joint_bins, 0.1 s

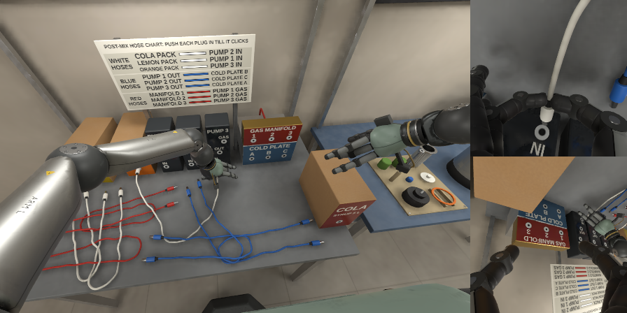R joints 96 99 -87 123 -56 10 -6, 491 -392 331, 54 38 -75, -58 82 0, 75, tips 0 -47 145, 23 102 129, 0 46 146, -23 102 129. L joints 76 11 -105 65 -51 -11 57, 644 2 37, 26 -18 -95, -6 98 -20, 2, tips 0 11 128, 23 -79 145, 0 -9 131, -23 -83 144. Torso joints 813. Base. Camera 133 -12 738, 66 -8 -75, -13 -99 0

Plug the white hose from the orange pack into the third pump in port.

128 128 128 128 128 128 128 151 128 128 128 128 128 128 128 128 128 128 128 128 128 125 128 119 127 135 123 0 128 128 128 128 128 128 128 128 128 128 128 128 128 128 128 128
